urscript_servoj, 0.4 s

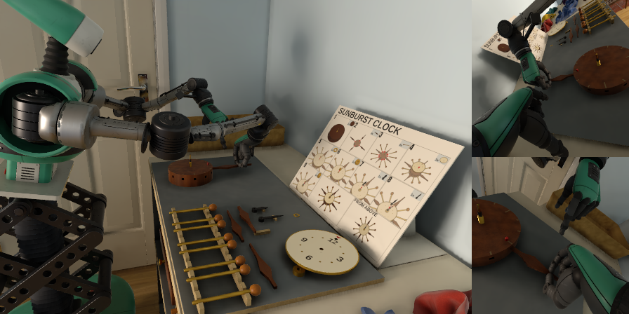R joints 92 15 -74 45 108 -84 -67, 619 -50 32, -11 -5 -99, -9 99 -4, 0, tips 18 37 107, 19 55 108, 6 45 63, -10 43 56, -22 42 51. L joints 69 37 -44 99 73 -80 -13, 560 88 86, 0 1 -100, -51 86 1, 72, tips 15 12 123, 16 -105 124, 6 -43 74, -10 -40 66, -22 -39 59. Torso joints 164. Base. Camera 274 -1051 457, 29 89 -34, 95 -30 3
servoj([1.6114, 0.2667, -1.2829, 0.7800, 1.8764, -1.4655, -1.1652]) # right
rq_move(255) # right
set_thumb([0.018, 0.037, 0.107]) # right
set_index([0.019, 0.055, 0.108]) # right
set_middle([0.006, 0.045, 0.063]) # right
set_ring([-0.010, 0.043, 0.056]) # right
set_little([-0.022, 0.042, 0.051]) # right
servoj([1.2104, 0.6450, -0.7691, 1.7359, 1.2764, -1.4001, -0.2217]) # left
rq_move(65) # left
set_thumb([0.015, 0.012, 0.123]) # left
set_index([0.016, -0.105, 0.124]) # left
set_middle([0.006, -0.043, 0.074]) # left
set_ring([-0.010, -0.040, 0.066]) # left
set_little([-0.022, -0.039, 0.059]) # left
set_torso([0.164])
set_base([0.000, 0.000, 0.0000])

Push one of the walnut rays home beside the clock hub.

servoj([1.6209, 0.3004, -1.3294, 0.8346, 1.9179, -1.4394, -1.1468]) # right
set_thumb([0.020, 0.053, 0.097]) # right
set_index([0.022, 0.040, 0.097]) # right
set_middle([0.006, 0.044, 0.063]) # right
set_middle([0.006, -0.044, 0.073]) # left
set_little([-0.021, -0.039, 0.059]) # left
